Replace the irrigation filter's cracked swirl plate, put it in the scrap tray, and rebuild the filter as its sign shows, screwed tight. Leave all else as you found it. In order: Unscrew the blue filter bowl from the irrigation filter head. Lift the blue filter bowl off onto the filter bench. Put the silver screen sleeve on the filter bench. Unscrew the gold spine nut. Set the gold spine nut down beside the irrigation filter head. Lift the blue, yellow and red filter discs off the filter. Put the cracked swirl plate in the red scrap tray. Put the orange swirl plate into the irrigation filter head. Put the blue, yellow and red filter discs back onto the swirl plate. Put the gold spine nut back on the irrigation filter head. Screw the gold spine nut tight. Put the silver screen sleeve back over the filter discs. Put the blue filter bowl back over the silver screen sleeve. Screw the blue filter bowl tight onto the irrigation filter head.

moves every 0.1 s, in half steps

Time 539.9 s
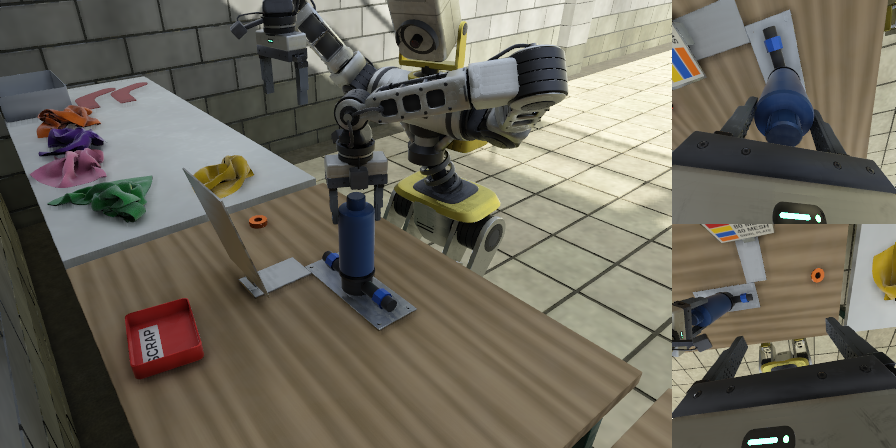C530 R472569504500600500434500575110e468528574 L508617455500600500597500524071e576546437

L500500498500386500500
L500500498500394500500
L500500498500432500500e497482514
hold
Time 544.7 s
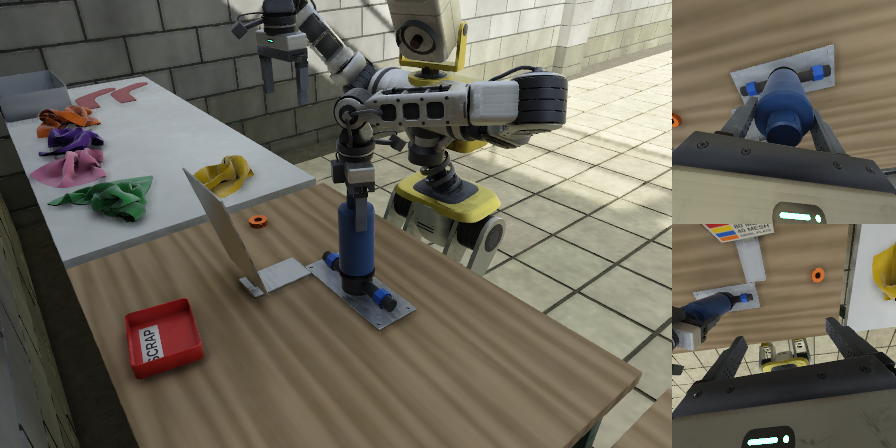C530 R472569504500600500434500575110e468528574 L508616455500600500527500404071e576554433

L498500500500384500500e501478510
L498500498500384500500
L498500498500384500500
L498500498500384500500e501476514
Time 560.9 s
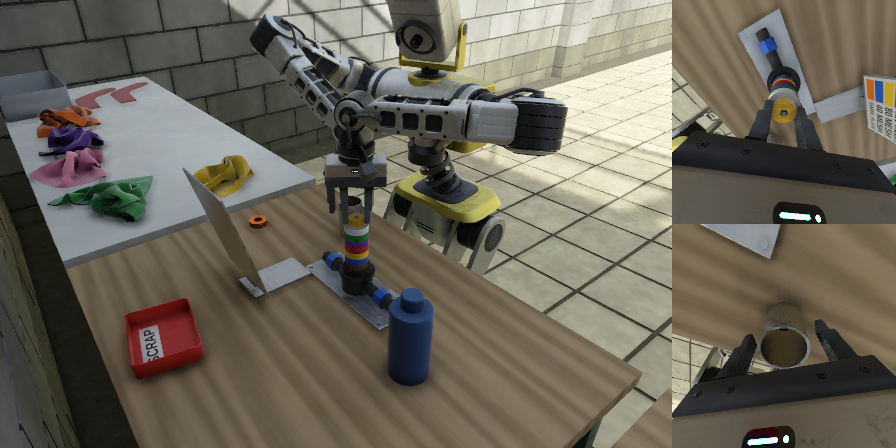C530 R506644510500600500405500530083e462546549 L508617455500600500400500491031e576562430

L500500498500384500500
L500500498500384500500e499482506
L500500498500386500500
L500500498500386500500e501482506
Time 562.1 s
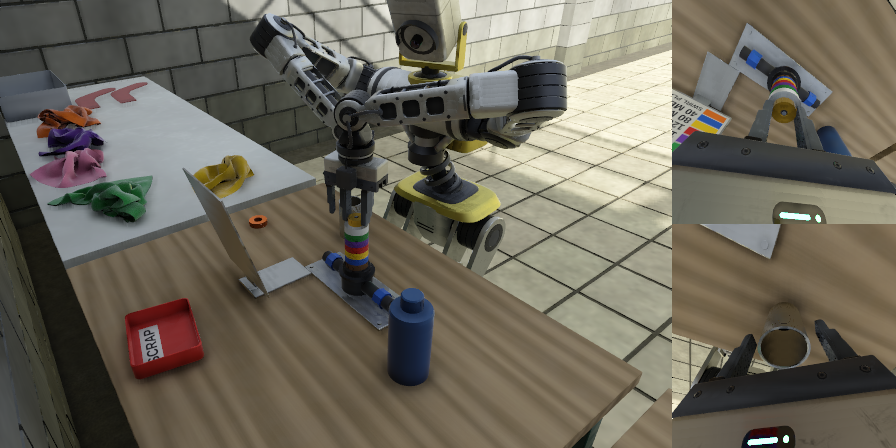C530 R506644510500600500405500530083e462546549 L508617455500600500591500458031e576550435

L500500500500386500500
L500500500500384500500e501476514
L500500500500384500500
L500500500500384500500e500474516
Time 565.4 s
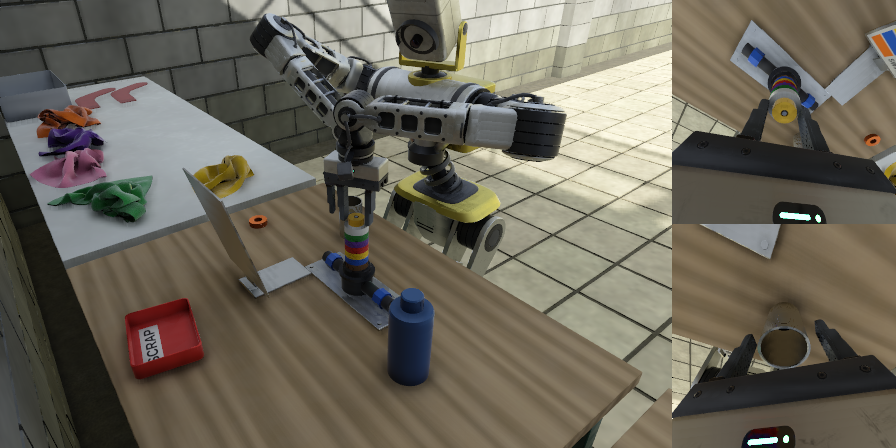C530 R506644510500600500405500530083e462546549 L508617455500600500416500554042e575564430

L498500500500614502500e500508498
L500500500500608500500
L500498500500572500500
L500500500500534500460
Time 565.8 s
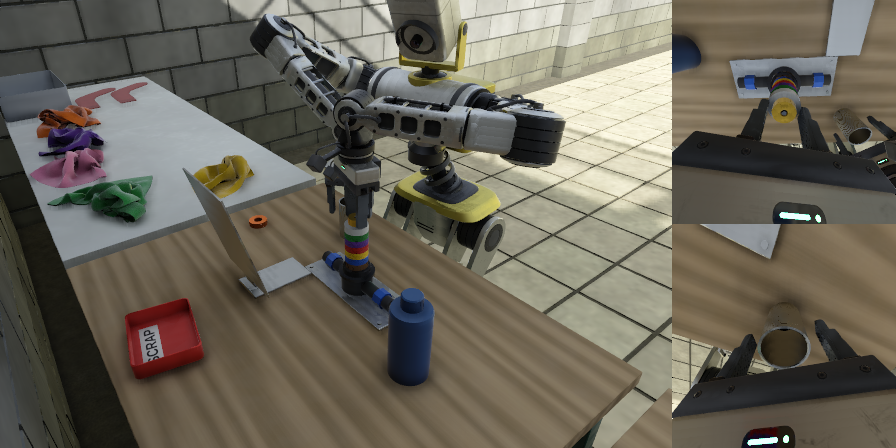C530 R506644510500600500405500530083e462546549 L508617455500600500466500594042e575566429

L500502500500512500460
L500500500500492500467
L500500500500448500500
L500500500500408500500e502490502
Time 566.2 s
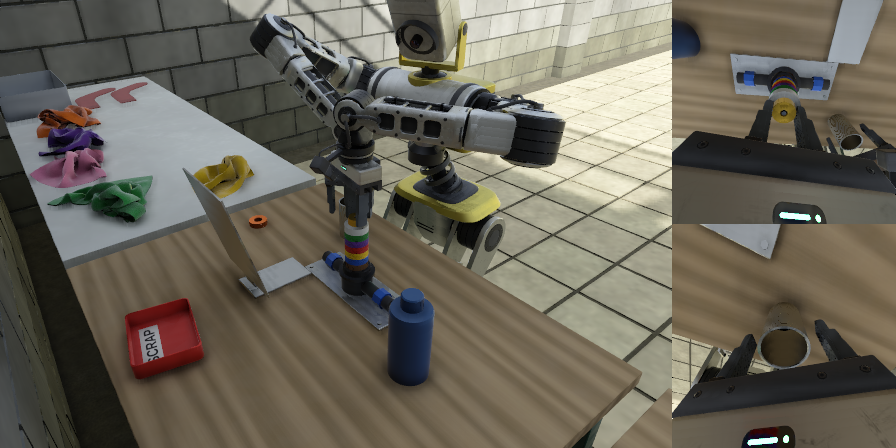C530 R505644510500600500405500530083e462546549 L508617455500600500445500583030e575566429

L500500500500390500500
L500500500500384500500e504482504
L500500500500384500500
L500500500500384500500
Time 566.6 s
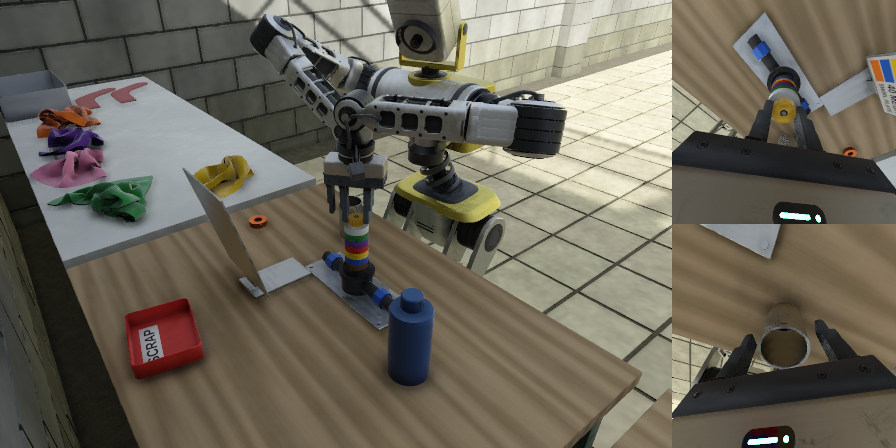C530 R506644510500600500405500530083e462546549 L508617455500600500401500512030e575563430

L500500500500384500500e502484504
L500500500500386500500
L500500500500386500500e501482506
L500500500500384500500
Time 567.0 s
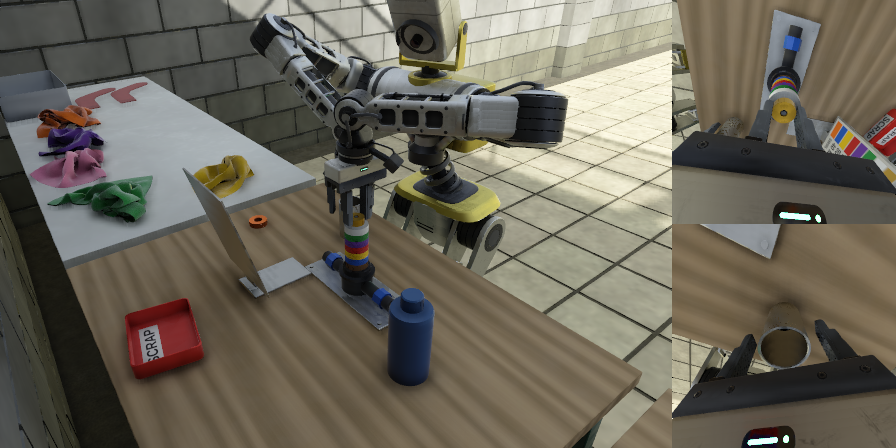C530 R506644510500600500405500530083e462546549 L508617455500600500427500432030e576559431

L500500500500384500500e503482506
L500500500500384500500
L500500500500384500500e501482508
L500500500500384500500
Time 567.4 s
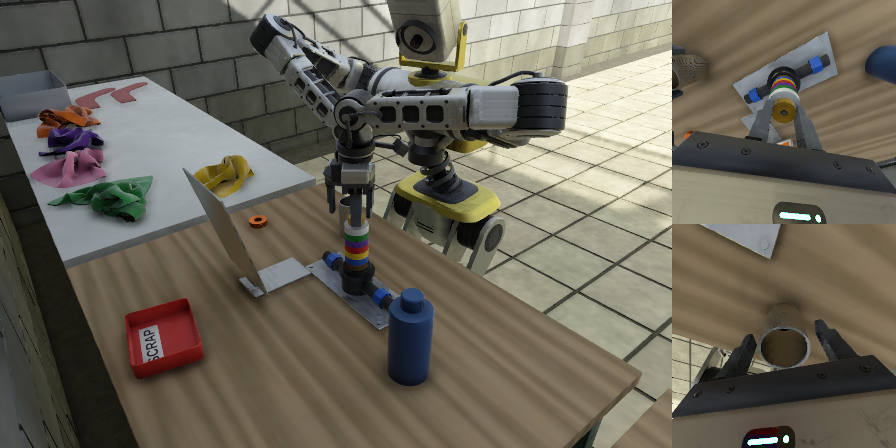C530 R506644510500600500405500530083e462546549 L508617455500600500505500400030e576556432

L500500500500386500500e501480508
L500500500500386500500
L500500498500384500500e501480510
L500500498500384500500
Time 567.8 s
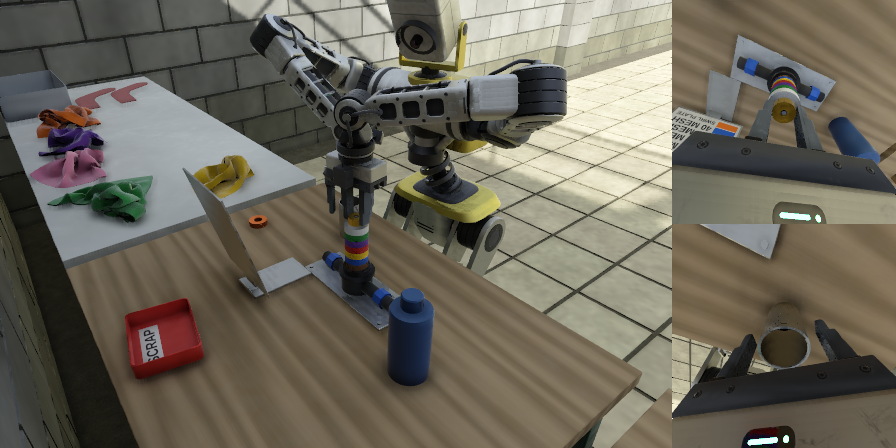C530 R506644510500600500405500530083e462546549 L508617455500600500580500440030e576551434

L500500498500384500500e501478512
L500500498500384500500
L500500498500384500500e499474514
L500500498500386500500
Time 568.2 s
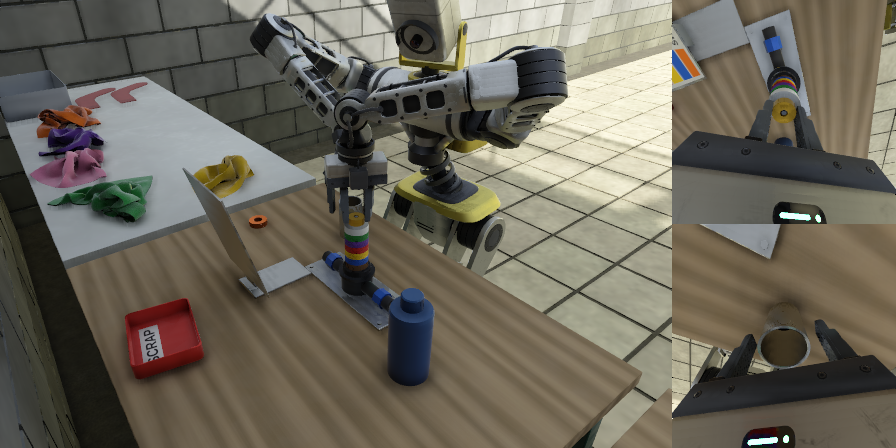C530 R505644510500600500405500530083e462546549 L508617455500600500597500523030e576546437

L500500498500386500500
L500500498500392500500e498474518
L500500498500432500500
hold
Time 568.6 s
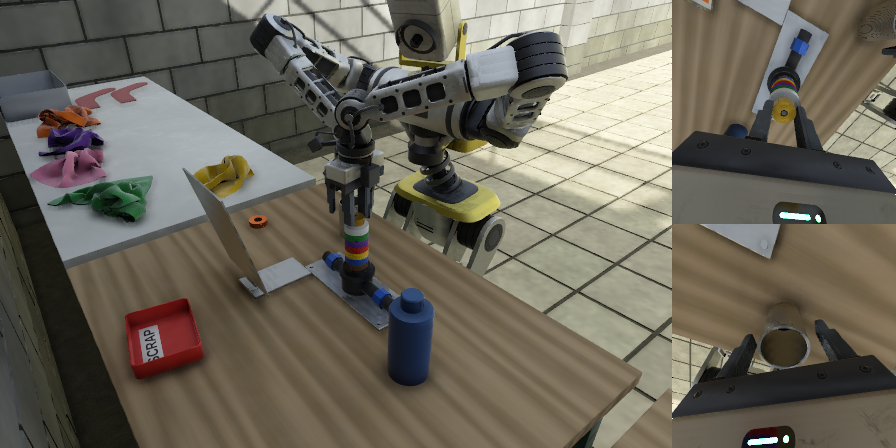C530 R505644510500600500405500530083e462546549 L508617455500600500566500575030e576542440

hold
L500500498500500500500
L500500498500500500511
hold
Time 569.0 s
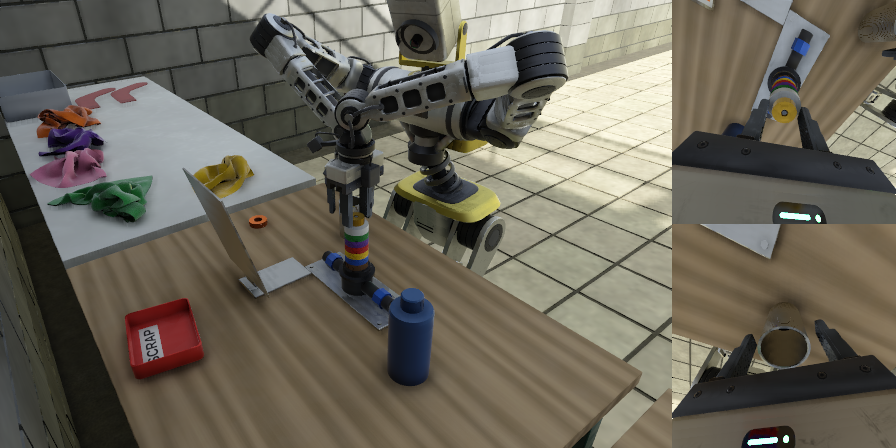C530 R506644510500600500405500530083e462546549 L508617455500600500566500575041e575542440

L500500500500510500500
L500500502500550500500
L500500502500592500500
L500500500500610500500e501524486
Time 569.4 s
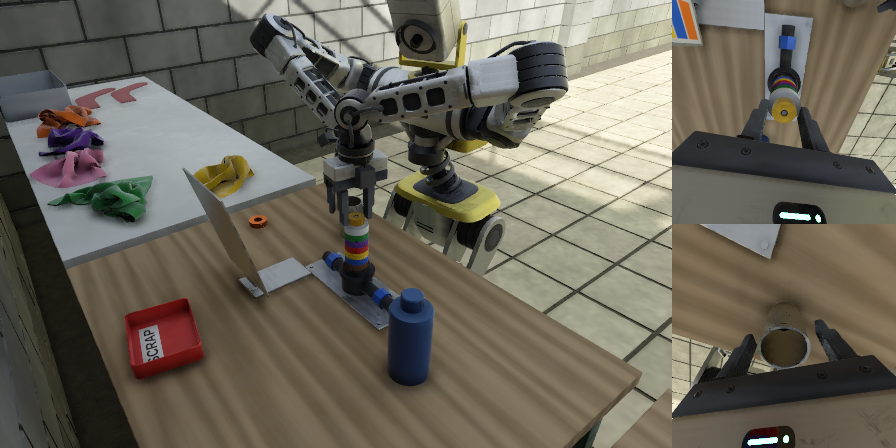C530 R506644510500600500405500530083e462546549 L508617455500600500593500537041e576545438

L500500498500614500500
L500500500500614500500e501522486
L500500500500614500500
L500502500500614500500
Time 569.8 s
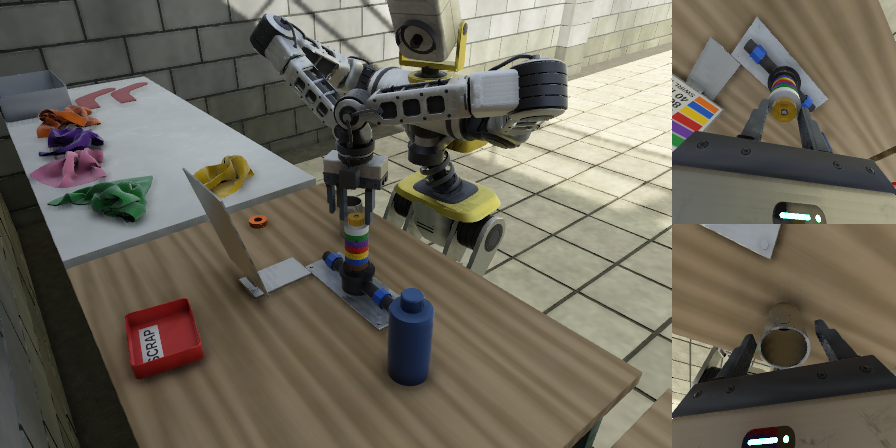C530 R506644510500600500405500530083e462546549 L508617455500600500589500454041e576550435

L500502500500614500500e501518490
L500500500500614500500
L500498500500614500500
L500500500500612500500e501518492
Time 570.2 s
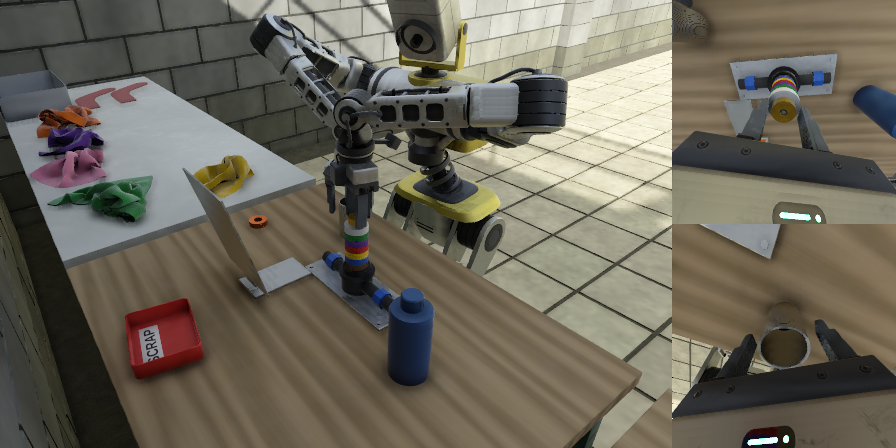C530 R506644510500600500405500530083e462546549 L508617455500600501523500403041e576555433

L500500500500612500500
L500500500500614500500e501514494
L500502500500614500500
L500500500500614502500
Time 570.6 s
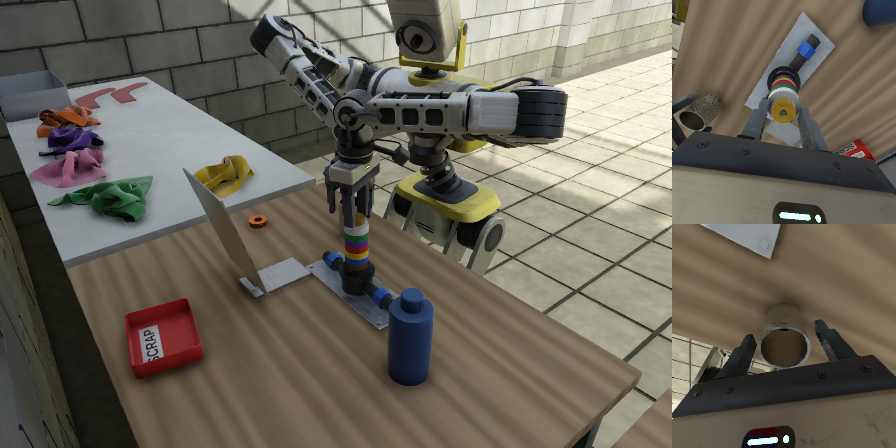C530 R506644510500600500405500530083e462546549 L508617455500600500450500413041e576558431

L500500500500614500500e501514494
L500500500500614500500
L500500500500614500500
L500500500500614500500e500512496
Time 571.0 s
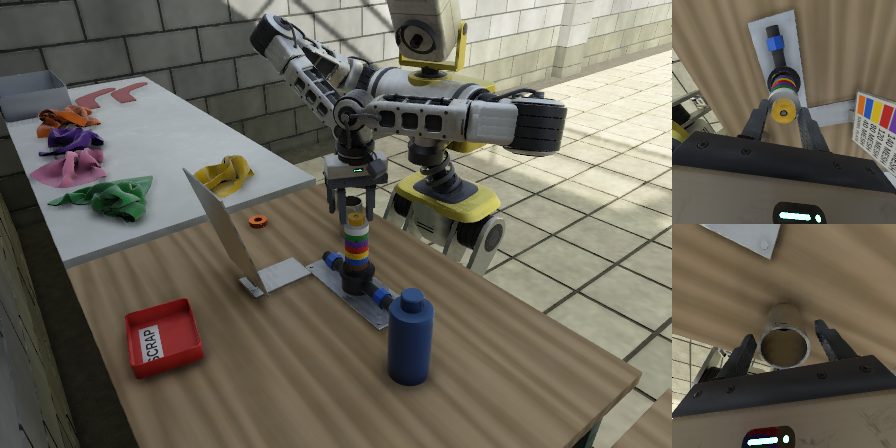C530 R505644510500600500405500530083e462546549 L508617455500600501400500492041e575562430

R500500500 L500500500500614500500
L500500502500614502500
L500502500500614502500e502510496
L500500500498614500500
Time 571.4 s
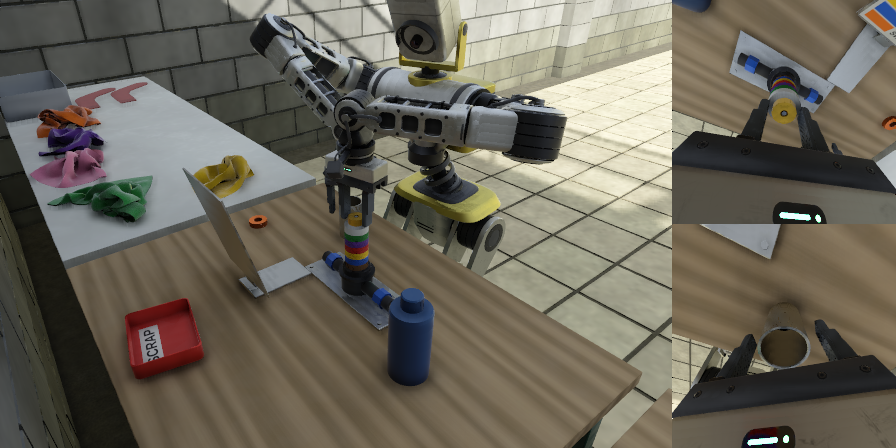C530 R505644510500600500405500530083e462546549 L508617455500600500429500571041e575565429

L500500500498606500500
L500500500500572500500
L500500500500534500460
L500500500
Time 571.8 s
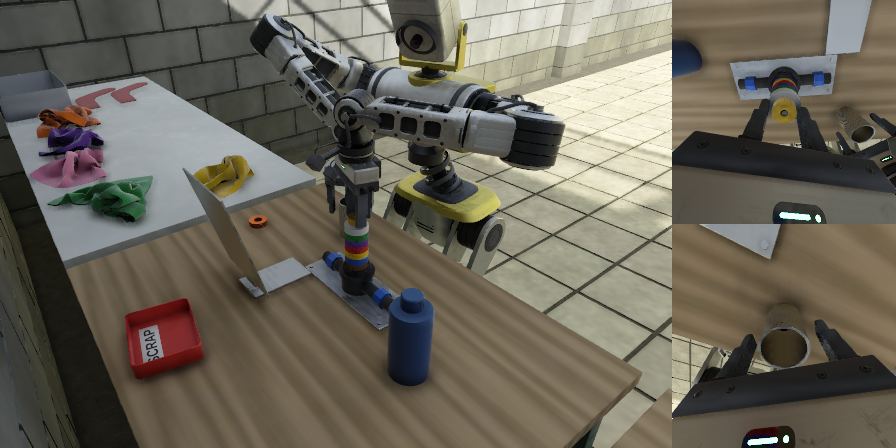C530 R505644510500600500405500530083e462546549 L508617455500600500468500595030e575567429

L500500500500492500500
L500500500500450500500e502488502
L500500500500408500500
L500500500500388500500
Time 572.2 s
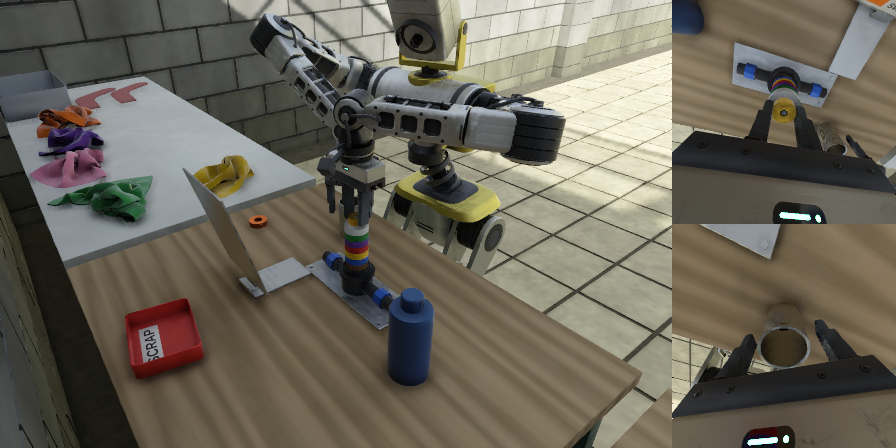C530 R505644510500600500405500530083e462546549 L508617455500600500428500570030e575565429

L500500500500384500500e504484504
L500500500502384500500
L500500500500386500500
L500500500500386500500e502484504
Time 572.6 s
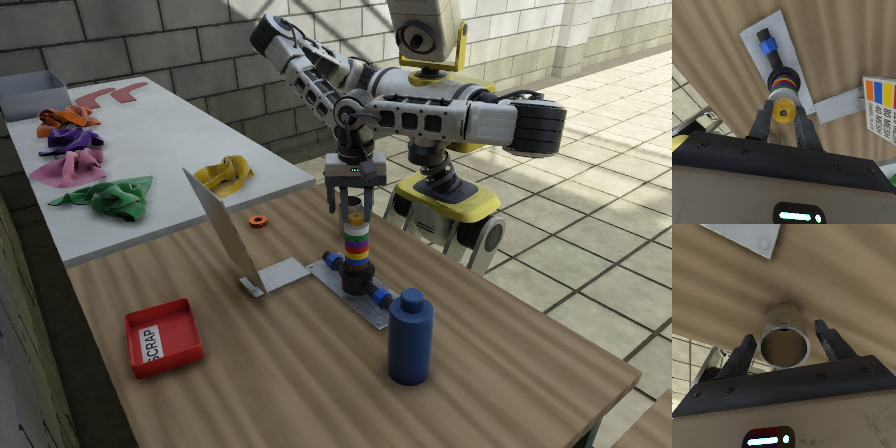C530 R505644510500600500405500530083e462546549 L508617455500600500400500490030e575563430

L500500500500384500500
L500500500500384500500e503480506
L500500500500384500500
L500500500500384500500
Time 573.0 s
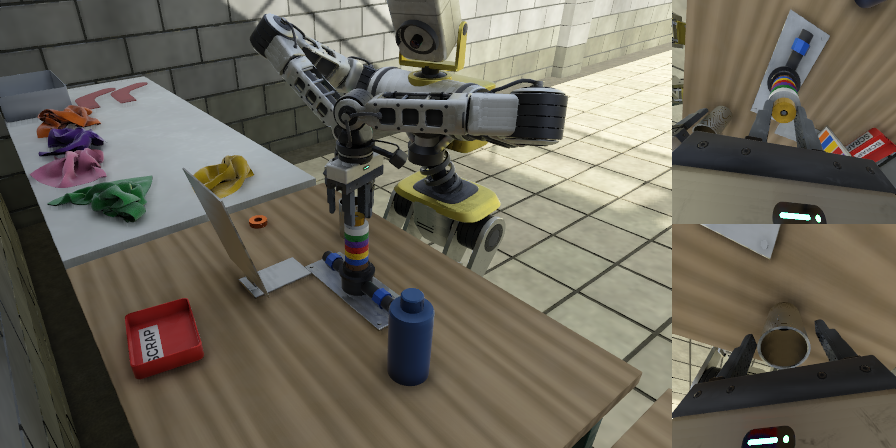C530 R505644510500600500405500530083e462546549 L508616455500600500444500417030e576559431

L500500500500386500500e501482506
L500500500500386500500
L500500500500384500500e501480508
L500500500500384500500
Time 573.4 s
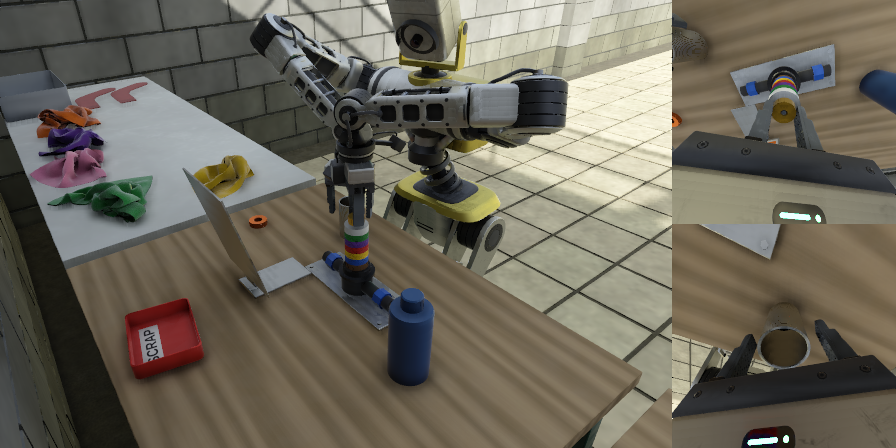C530 R505644510500600500405500530083e462546549 L508616455500600500527500404030e576555433

L500500500500384500500e501480510
L500500498500384500500
L500500498500386500500e501478510
L500500498500386500500
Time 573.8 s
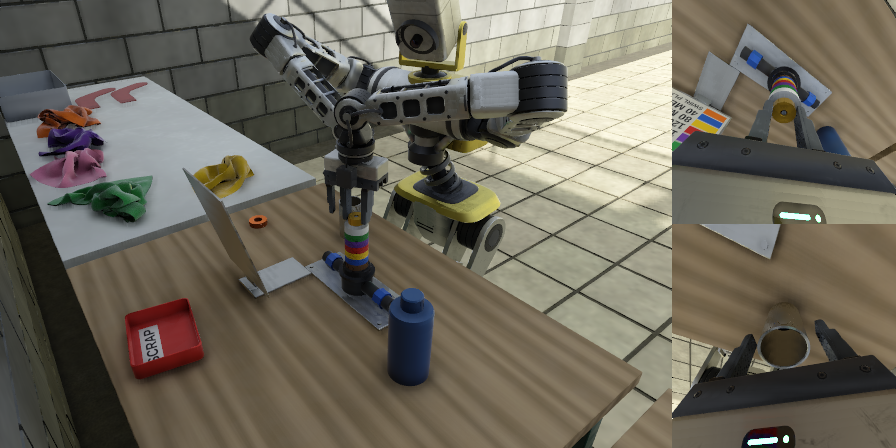C530 R505644510500600500405500530083e462546549 L508616455500600500591500459030e576550435

L500500498500384500500
L500500498500384500500e498476516
L500500498500384500500
L500496498500384500500e500472518
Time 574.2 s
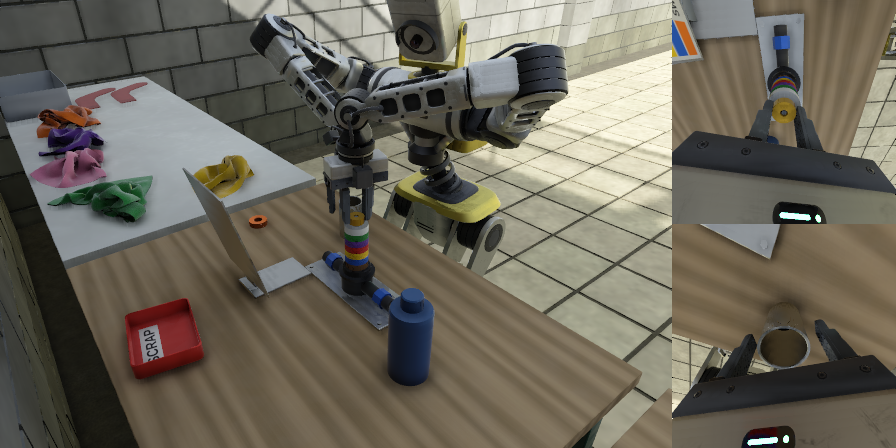C530 R505644510500600500405500530083e462546549 L508616455500600500590500543030e576546438

L500492498500392500500
L500492498500434500500
L500496500500478500500
L500500500500496500500
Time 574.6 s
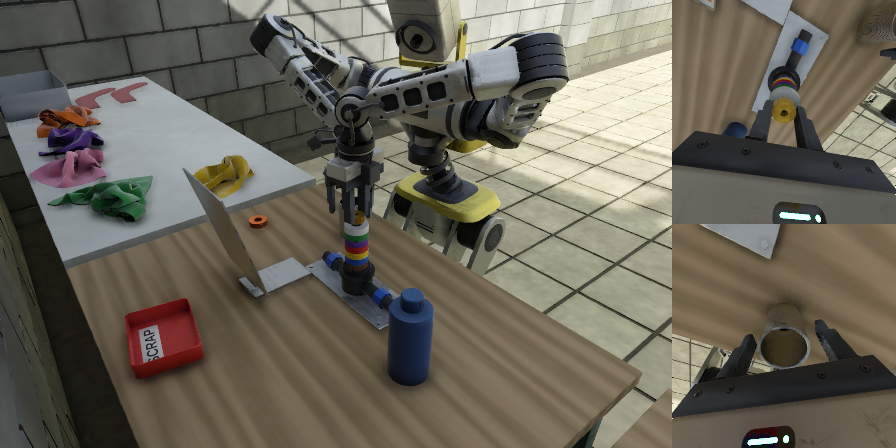C530 R505644510500600500405500530083e462546549 L508615455500600500565500576030e576542440

hold
hold
R500474500 L500484500
R500450500 L498470496
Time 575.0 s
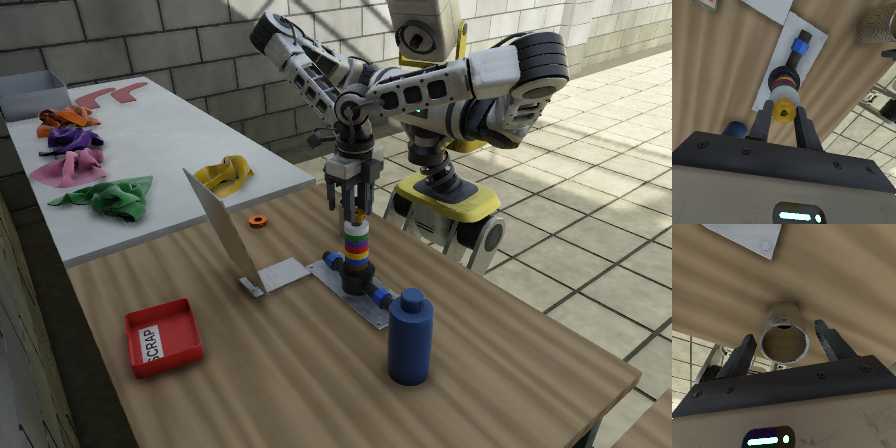C530 R505640510500600500405500530083e462545550 L508613455500600500565500576030e576542440

R500450496 L490470479
R499464486498500502500e507482511 L480480462500502500500
R500474456487496505500e517482496 L467502443500506500500
R503480430475492508489e519486486 L461524428500508500500
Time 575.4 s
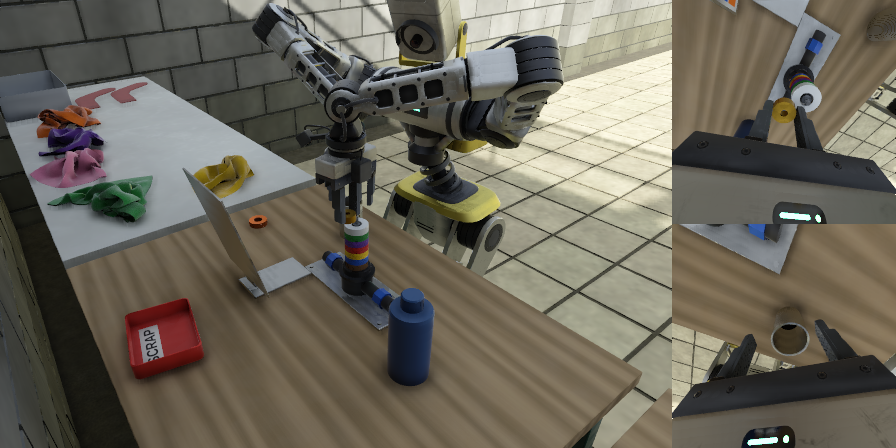C530 R506632503498600493404500528082e463541553 L502611445500600501567500574030e574543440

R502486418465488509500e522488482 L459544424500510500500
R502490414459486510500e524486484 L461560428498510500500e462554480
R502492414455486510500e524488482 L466572436498510502500
R504492414455486508500 L469578443500512502500
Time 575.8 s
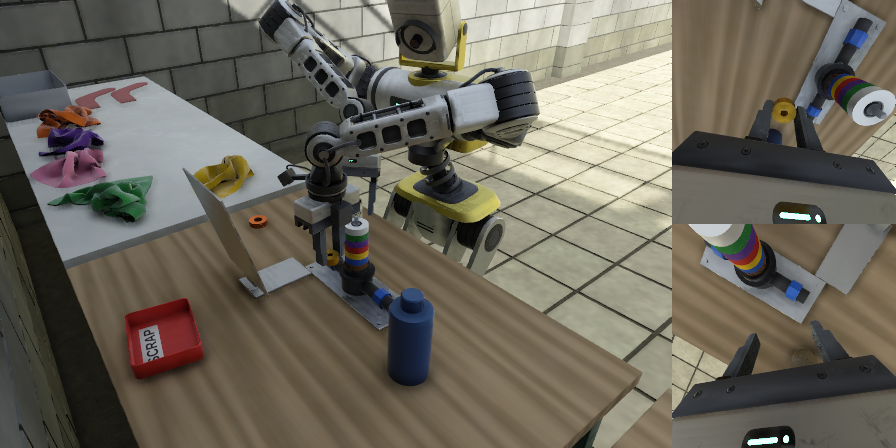C530 R506630484493592462402500518072e468539549 L494625430500600501573500568030e566554436

R504494414455486508500 L473584449500512500500
R504496414455486506500 L476590457498510500500
R506498414457488504500 L479592466498508502500
R506502416464490502500 L484588474500508502500
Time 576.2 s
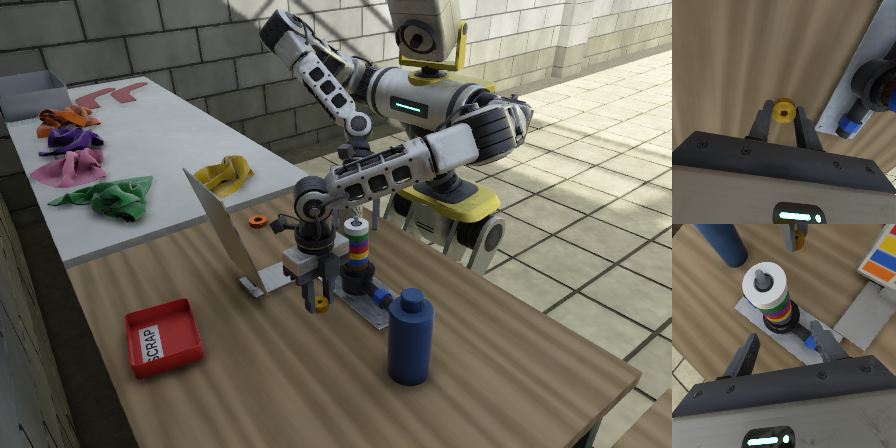C530 R508629466494576435400500508072e469544543 L489644421500600500578500563030e558567434

R503514430478494502500 L491574485
R499524448490498501500 L497554494
R498530462 L500540500
R497530470 L500530500
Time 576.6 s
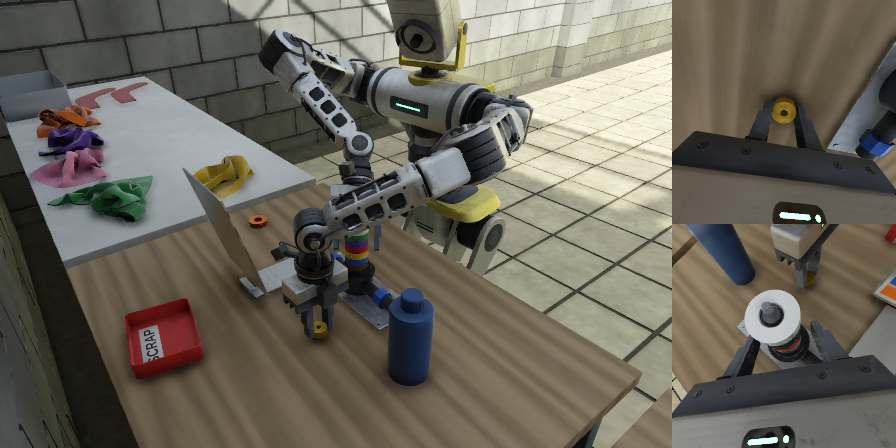C530 R508634455495571430400500506072e468553536 L489655420500600501579500562030e555575434

R500520482 L500516500
L500506500
hold
hold
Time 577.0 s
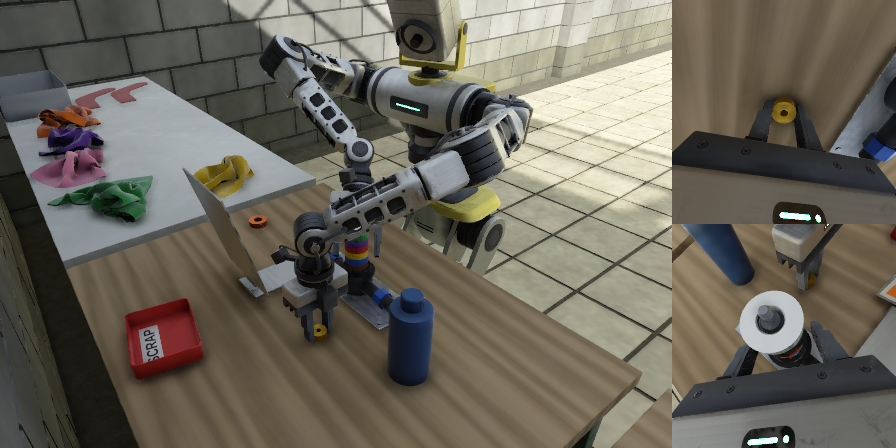C530 R508636453495571430400500506072e469556534 L489657420500600500579500562030e554576434

R498500500500500500460 L502502500500500500524
R498500500500500500460
R500500500500500500460 L500502500
R500500500500500500460
R500496500500500500490
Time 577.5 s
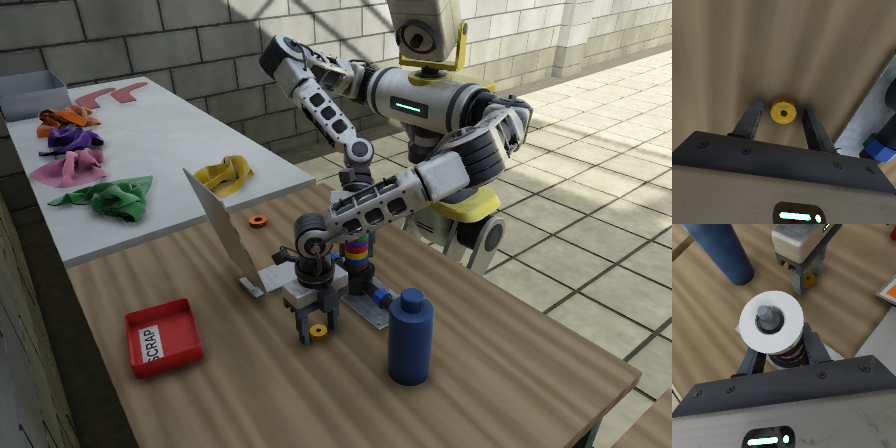C530 R507636453495571430400500506047e469556534 L489658420500600500579500562054e555577434

R500474500500500500490
R500450500500500500490e512456517 L500494500
R500436502e518444524 L502470500
R500428502e517442530 L506446501502500502500
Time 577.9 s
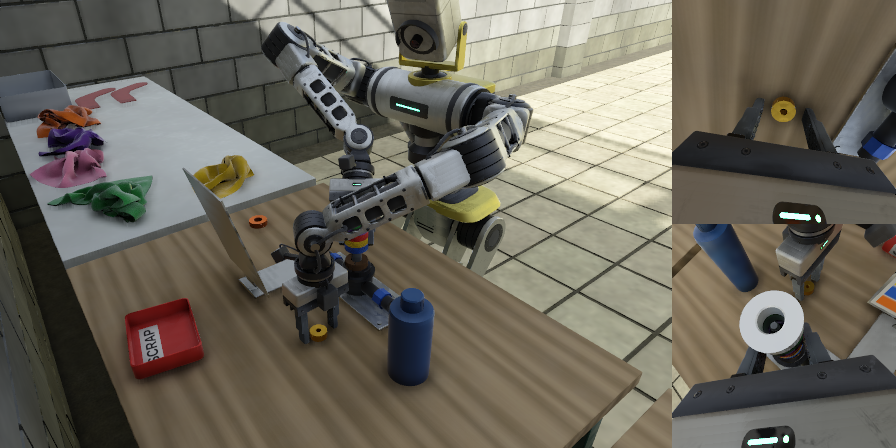C530 R507627453495571430400500506047e471548537 L489655420500600500579500562054e555575434

R500424500e519444532 L520430502511498509500
R498424500e519448534 L538424506521496516516
R496420500e516452538 L557432514530494523500
R492414497e510458539 L566444525535492528500
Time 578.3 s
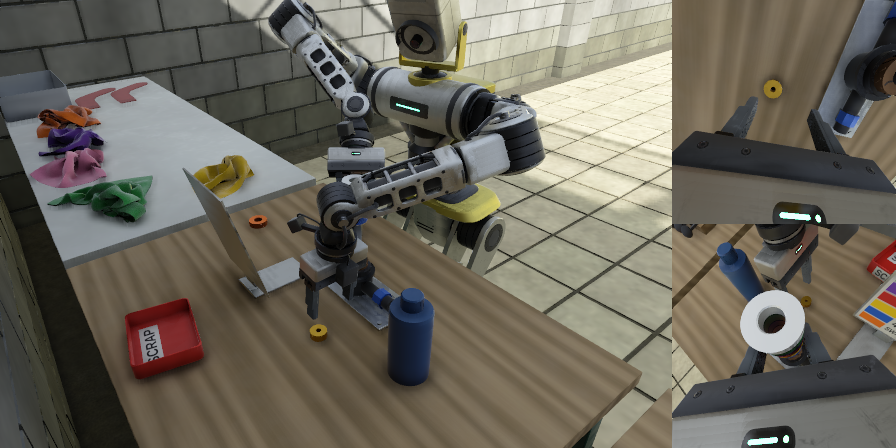C530 R507610453495571430400500506047e475536545 L497640421488598514577500564070e572569429

R477410494e498472542 L569460539535490530500
R459408490e482488542 L565470555535492532500
R441412488e468504537 L551480573535492532500
R431420485e465512529 L534488586533492531500
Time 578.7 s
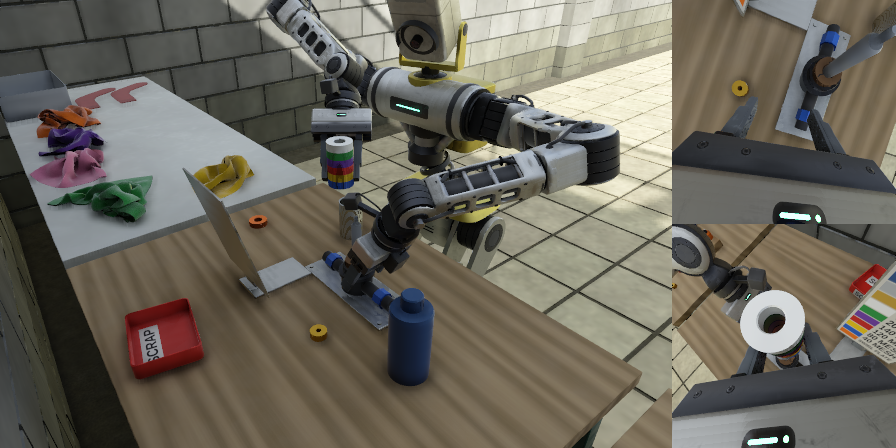C530 R499590451495571430400500506047e472533553 L510632433464586537572501569070e600573427

R423428484e466518519 L513500594529494527500
R417432482e471522513 L497508590524496522500
R417436482e477522506 L485518569515496514500
R423442482e484520498 L479526546
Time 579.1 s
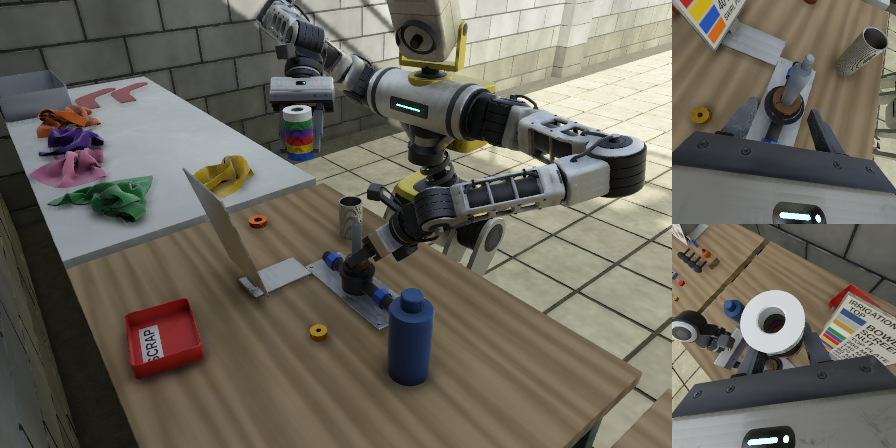C530 R481575448496571430400500506047e465538556 L511634451449571548569501572070e609579428

R441452486e490512495 L477532532
R463466492e496506496 L478532524
R482482496e500502498 L487520513
hold
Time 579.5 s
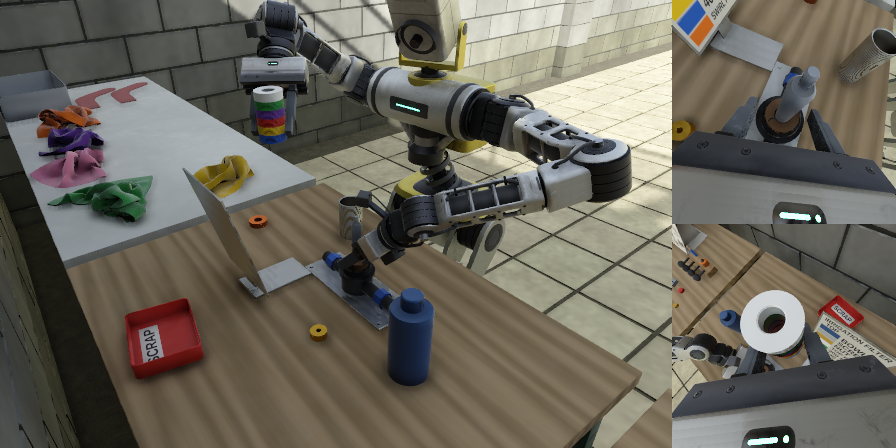C530 R472568446496571430400500506047e464540555 L506640457449571549569500572070e603580427

hold
hold
hold
L500502498500500500460
L500502498500500500460
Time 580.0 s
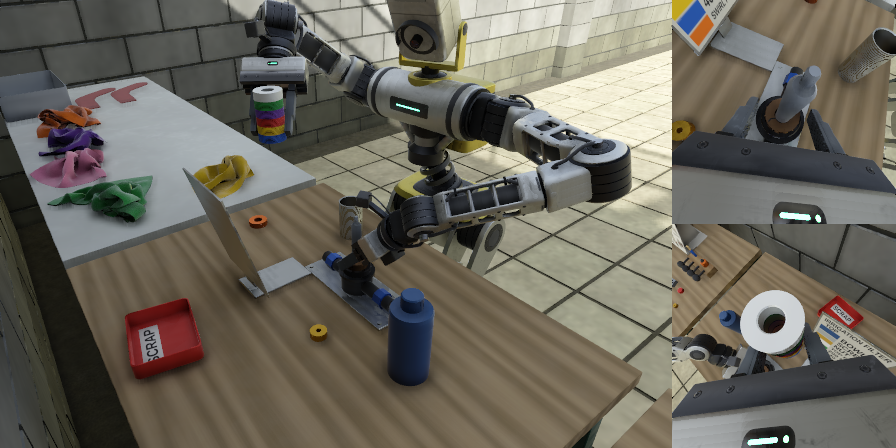C530 R472568446495571430400500506047e464539555 L506640456449571549569500572056e603580427

L500500500500500500460
L500500500500500500490
L500496500500500500490
L500474500500500500490
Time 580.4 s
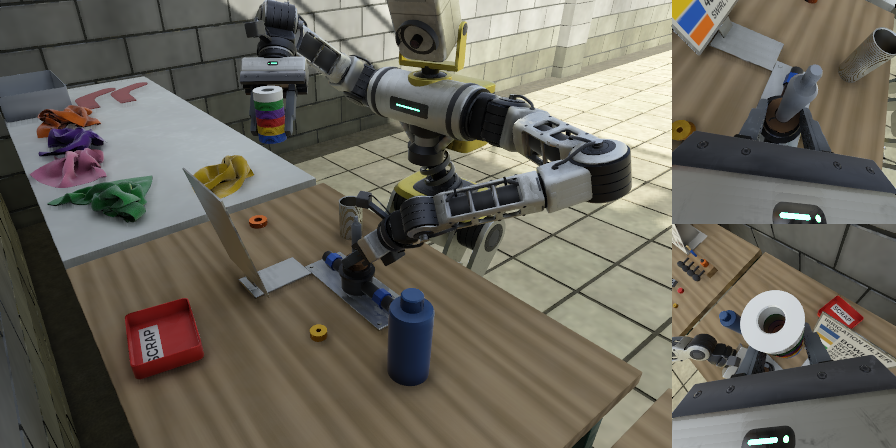C530 R472568446495571430400500506047e464539555 L506639456449571549569500572044e603580427

L500450500
L500434500
L500426500
L500424500
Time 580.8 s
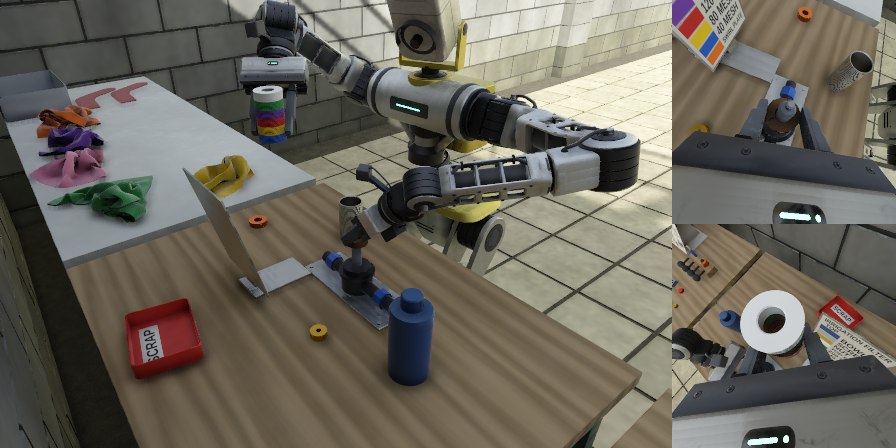C530 R472568446495571430400500506047e464539555 L506624456449571549569500572044e606576428

L500424500
L500430500
L502440498
L514456485500498500500
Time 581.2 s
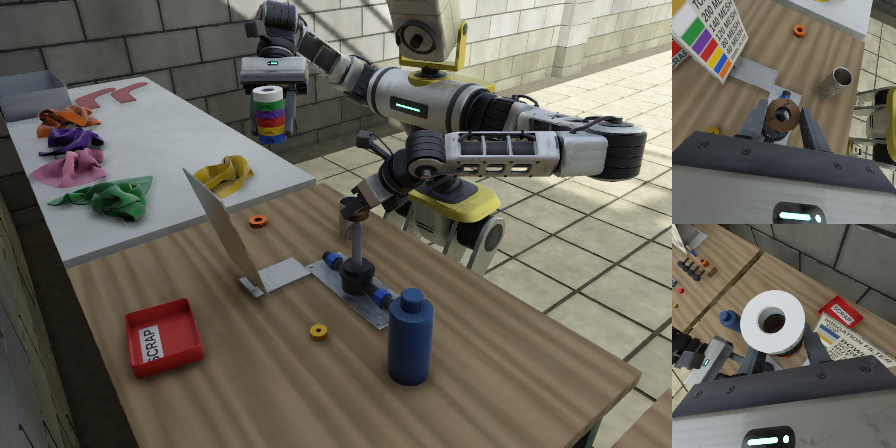C530 R472568446495571430400500506047e464539555 L507611456449571549569500572044e607572428

L531472467500494500500
L552480443500480500500
L566484426500468500500
L574488419500462500500
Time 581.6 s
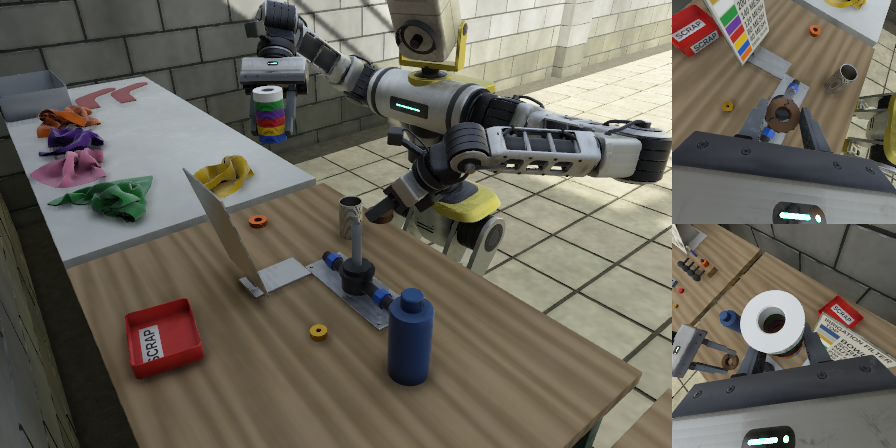C530 R472568446495571430400500506047e464540555 L519606442441571539555500584044e619576432

L575492417500458500500
L575494415500458500500
L577496415500458498500
L577498415500460498500
